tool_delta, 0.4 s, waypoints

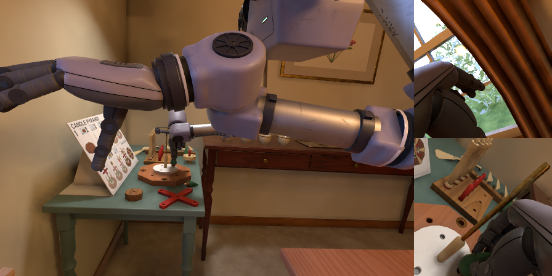R -133 306 1018, 3 100 9, -14 -8 99, 9, tips 15 35 125, 21 59 125, 5 59 126, -12 43 56, -28 40 51. L -175 65 261, -61 79 -1, 76 58 29, 96, tips 15 12 123, 26 -105 124, 5 -106 125, -16 -106 122, -40 -102 103. Base. Camera 406, 2 20 98, 100 -7 0

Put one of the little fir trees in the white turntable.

R500499509500500500491t501514496i500495498m500490495r500499500l500500500 L500500500 B500500500
